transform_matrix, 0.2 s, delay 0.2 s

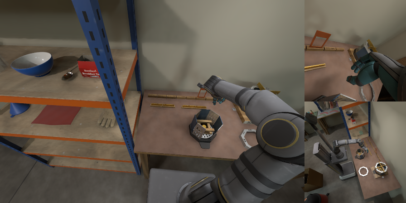R 512 -157 160, 4 -9 -100, 52 -85 9, 20, tips 12 23 105, 18 55 105, 4 56 106. Base. Camera 19 165 668, 68 6 -73, 9 -100 0
matrix: 0.851 0.524 0.036 0.512 0.525 -0.847 -0.089 -0.157 -0.016 0.094 -0.995 0.160; gripper: 0.020; thumb: 0.012 0.023 0.105; index: 0.018 0.055 0.105; middle: 0.004 0.056 0.106
base: 0.000 0.000 0.000

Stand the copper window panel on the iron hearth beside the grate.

matrix: 0.498 0.864 0.080 0.594 0.867 -0.495 -0.049 -0.148 -0.003 0.094 -0.996 0.159; index: 0.018 0.056 0.106; middle: 0.004 0.056 0.105
